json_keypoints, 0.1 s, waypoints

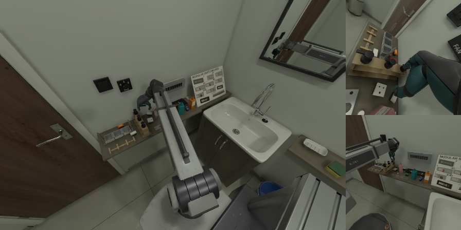R 656 -101 171, 10 -5 -99, 53 85 1, 35, tips 15 11 122, 16 84 123, 6 36 87, -8 32 78, -18 32 71. Base. Camera 17 121 770, 55 -43 -72, -62 -79 0
{"arm": {"points": [644.0, -95.6, 290.1, 641.5, -124.1, 170.4, 670.5, -77.9, 171.2], "thumb": [14.9, 10.9, 122.1], "index": [15.6, 84.5, 122.6], "middle": [6.4, 36.5, 86.8], "ring": [-8.3, 31.6, 78.1], "little": [-18.4, 32.3, 70.7]}, "base": [0.0, 0.0, 0.000]}

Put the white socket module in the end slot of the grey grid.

{"arm": {"points": [641.9, -115.6, 234.6, 646.0, -146.2, 115.5, 665.5, -95.1, 115.6], "thumb": [14.9, 11.1, 122.1], "index": [15.5, 84.2, 122.7], "middle": [6.0, 35.9, 86.5], "ring": [-8.4, 31.5, 77.8], "little": [-17.5, 32.4, 70.5]}, "base": [-0.4, 0.2, 0.000]}
